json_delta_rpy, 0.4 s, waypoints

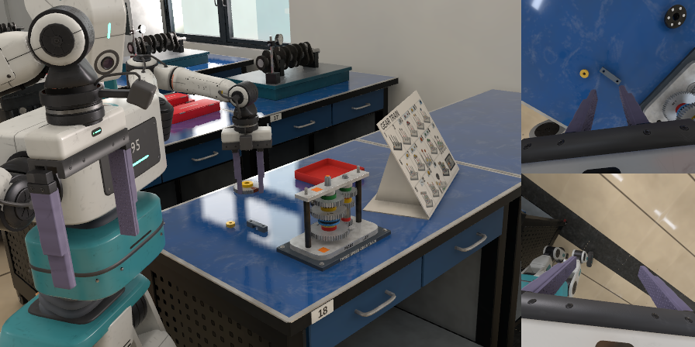R 333 -384 398, 0 0 -100, 0 -100 0, 128. L 182 485 127, 0 0 -100, 95 31 0, 46. Base. Camera 769 -944 731, -34 88 -34, 94 34 -6

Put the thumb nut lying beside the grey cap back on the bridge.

{"right": {"position": {"x": 0.1, "y": -0.1, "z": -0.1}}, "left": {"position": {"x": -70.7, "y": 7.6, "z": -75.1}, "rotation": {"roll": 0.2, "pitch": 0.4, "yaw": 14.3}}, "base": {"forward": -0.1, "left": 0.0, "turn_left": 0.0}}
